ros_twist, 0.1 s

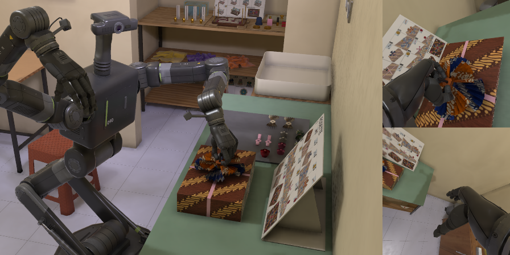R 353 -485 482, 0 0 -100, 100 0 0, 96, tips 15 -12 123, 21 106 124, 4 106 125, -13 107 122, -28 104 102. L 546 1 107, 0 0 -100, -86 50 0, 10, tips 17 -28 107, 18 -63 108, 7 -44 68, -10 -41 61, -21 -40 55. Base. Camera 1149 -1321 977, -43 78 -45, 87 49 1

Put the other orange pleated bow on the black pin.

right_twist: {linear: {x: 0.000, y: 0.000, z: 0.000}, angular: {x: 0.00, y: 0.00, z: 0.00}}
right_gripper: {position: 0.096}
right_thumb: {thumb_x: 0.000, thumb_y: 0.000, thumb_z: 0.000}
right_index: {index_x: 0.000, index_y: 0.000, index_z: 0.000}
right_middle: {middle_x: 0.000, middle_y: 0.000, middle_z: 0.000}
right_ring: {ring_x: 0.000, ring_y: 0.000, ring_z: 0.000}
right_little: {little_x: 0.000, little_y: 0.000, little_z: 0.000}
left_twist: {linear: {x: 0.000, y: 0.000, z: 0.000}, angular: {x: 0.00, y: 0.00, z: 0.00}}
left_gripper: {position: 0.008}
left_thumb: {thumb_x: 0.000, thumb_y: 0.000, thumb_z: 0.000}
left_index: {index_x: -0.004, index_y: -0.015, index_z: 0.011}
left_middle: {middle_x: 0.000, middle_y: 0.000, middle_z: 0.000}
left_ring: {ring_x: 0.000, ring_y: 0.000, ring_z: 0.000}
left_little: {little_x: 0.000, little_y: 0.000, little_z: 0.000}
cmd_vel: {linear: {x: 0.000, y: 0.000}, angular: {z: 0.00}}
